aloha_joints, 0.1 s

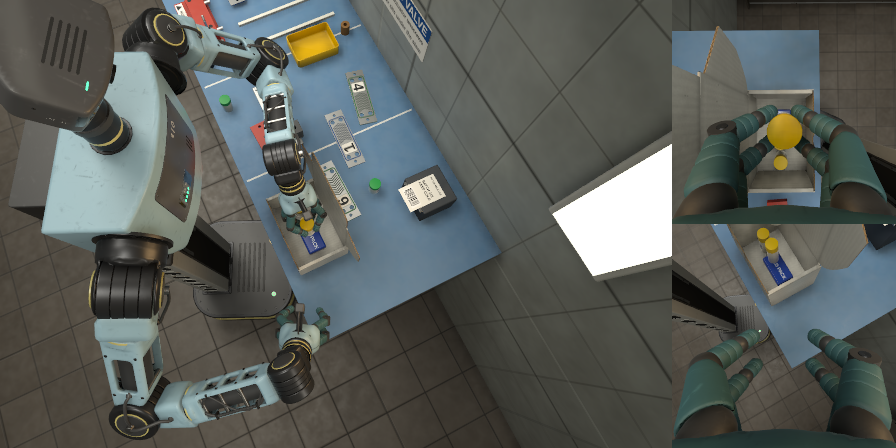R joints -20 44 19 127 79 -96 25, 332 -274 221, 5 50 -87, 100 -9 0, 49, tips 19 -33 131, 19 32 131, -19 33 131, -19 -33 131. L joints 40 25 -69 124 42 -84 106, 340 -48 212, 17 -40 -90, -92 -39 0, 13, tips 19 15 131, 19 -14 131, -19 -15 131, -19 16 131. Torso joints 893. Base. Camera 402 -325 1180, 1 28 -96, 100 -3 0
[0.698, 0.445, -1.207, 2.172, 0.734, -1.467, 1.844, 0.11, 0.019, 0.015, 0.131, 0.019, -0.014, 0.131, -0.019, -0.015, 0.131, -0.019, 0.016, 0.131, -0.356, 0.769, 0.337, 2.220, 1.373, -1.684, 0.442, 0.44, 0.019, -0.033, 0.131, 0.019, 0.032, 0.131, -0.019, 0.033, 0.131, -0.019, -0.033, 0.131, 0.893, 0.000, 0.000, 0.000]

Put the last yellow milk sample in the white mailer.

[0.609, 0.472, -1.271, 2.051, 0.629, -1.311, 1.793, 0.00, 0.019, 0.012, 0.130, 0.019, -0.011, 0.130, -0.019, -0.010, 0.129, -0.019, 0.012, 0.129, -0.357, 0.769, 0.337, 2.220, 1.373, -1.683, 0.442, 0.45, 0.019, -0.032, 0.131, 0.019, 0.033, 0.131, -0.019, 0.033, 0.131, -0.019, -0.033, 0.131, 0.893, 0.000, 0.000, -0.001]
